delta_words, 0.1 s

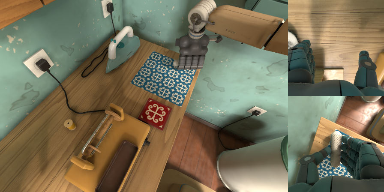R 267 503 521, 17 98 11, -5 12 -99, 33, tips 0 -30 180, 43 28 183, 14 28 183, -14 28 183, -43 28 183. L -336 481 -185, -1 100 1, 45 0 89, 156, tips 0 97 180, 43 -93 183, 14 -93 183, -14 -93 183, -43 -93 183. Camera 558, 6 86 51, 100 -7 0

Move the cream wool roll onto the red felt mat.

R left 4 up 19 near 8 tipnear 1 cw 2 close 15t500506499i500497499m500497499r500497499l500497499 L right 0
